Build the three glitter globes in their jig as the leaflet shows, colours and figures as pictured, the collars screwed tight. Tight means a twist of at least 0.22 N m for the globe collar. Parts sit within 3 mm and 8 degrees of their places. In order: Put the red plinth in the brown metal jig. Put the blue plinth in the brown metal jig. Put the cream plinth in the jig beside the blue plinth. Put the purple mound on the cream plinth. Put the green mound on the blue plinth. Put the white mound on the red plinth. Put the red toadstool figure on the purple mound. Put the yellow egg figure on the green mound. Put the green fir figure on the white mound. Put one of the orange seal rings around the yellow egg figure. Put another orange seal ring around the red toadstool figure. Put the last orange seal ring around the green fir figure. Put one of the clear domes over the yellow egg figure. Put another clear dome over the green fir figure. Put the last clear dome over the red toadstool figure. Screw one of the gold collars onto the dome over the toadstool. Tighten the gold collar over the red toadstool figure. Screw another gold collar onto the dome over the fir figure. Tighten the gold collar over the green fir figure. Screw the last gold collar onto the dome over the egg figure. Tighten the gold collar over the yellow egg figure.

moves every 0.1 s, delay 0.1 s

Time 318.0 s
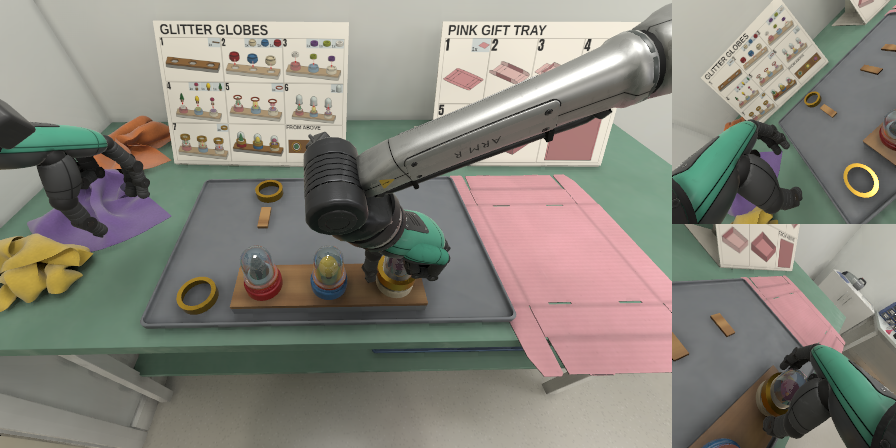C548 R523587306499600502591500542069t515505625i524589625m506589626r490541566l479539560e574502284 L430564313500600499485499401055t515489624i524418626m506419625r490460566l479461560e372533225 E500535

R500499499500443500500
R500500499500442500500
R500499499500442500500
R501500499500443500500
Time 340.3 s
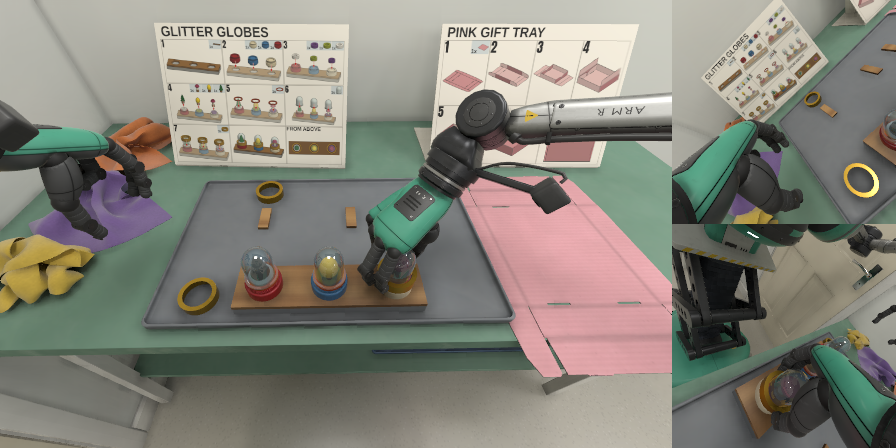C548 R522588306500600500415500447050t507514624i525579625m506580626r490543556l478542551e603515274 L430565313500600499485499401065t514493624i524413626m506413625r490460566l479461560e372533225 E500535

Rt501498500i500502500m500501500
Rt501497500i500502500m500502500
Rt502494500i500505500m500505500r500499501l500499501
Rt504492501i499508500m500509500r500499502l501497503
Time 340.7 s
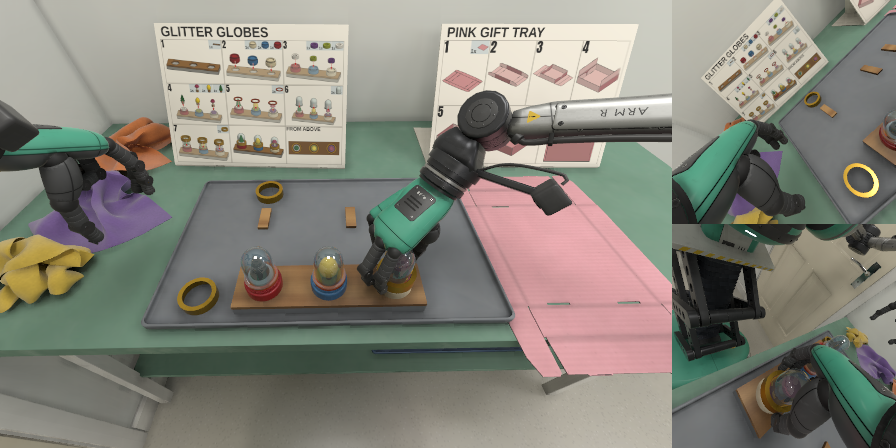C548 R523588306500600500414500448056t507512624i525582625m506583626r490543556l478542551e603515273 L430565313500600499485499401074t514497624i524408626m506408625r490460566l479461560e372533225 E500535

Rt506494501i499506500m500506500r500499505l500499504
Ri499503500r500499504l500499503
R500498500500498500500t504499500r500499507l500500506 L501498499500499500500
R501491500500492500500t502500500m500499500 L504491497500495500500
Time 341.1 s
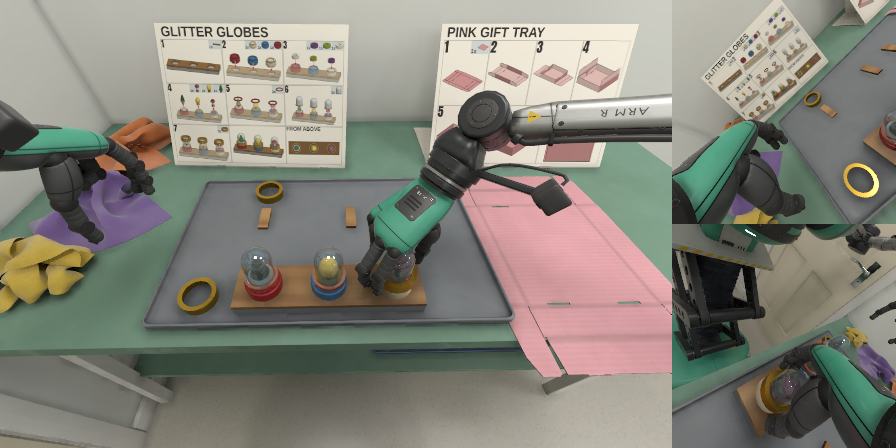C548 R523588306500600500414500449069t513505625i524589625m506590626r490541560l478540555e603514273 L430565313500600499485499401074t514498624i524408626m506408625r490460566l479461560e372533225 E500535

R502484500500484500500r500499505 L508482494500489500500
R504481501500472500500r500500502 L513476491500477500500
R506482501500461500500 L516476489500465500500
R507484502500455500500e472495519 L518486489500457500500e513459538
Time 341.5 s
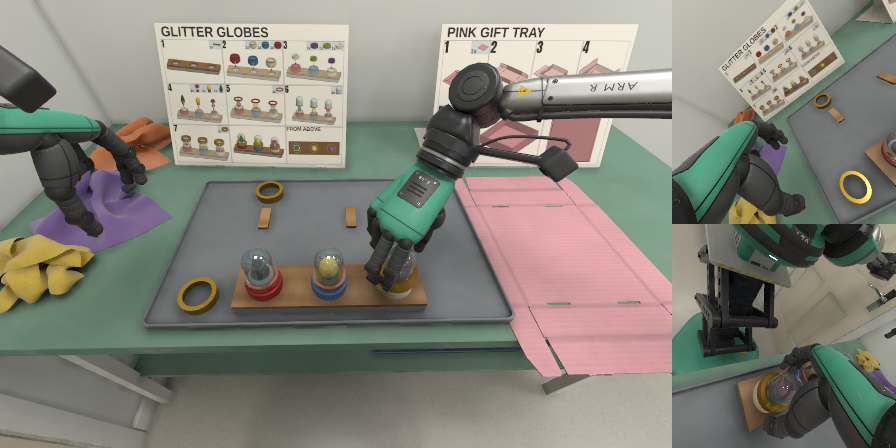C548 R524582306500600500432500426069t515505624i524589625m506589626r490540566l478540559e600514276 L433558311500600500507500400075t514498624i524408626m506408625r490460566l479461560e372530229 E500535

R508486503500454499500 L518499489500455500500
R509487503500454499500 L517519488499455501500
R510487502499454499500 L517537488499456500500
R511488502499453499500 L515552490499460500500e531482550
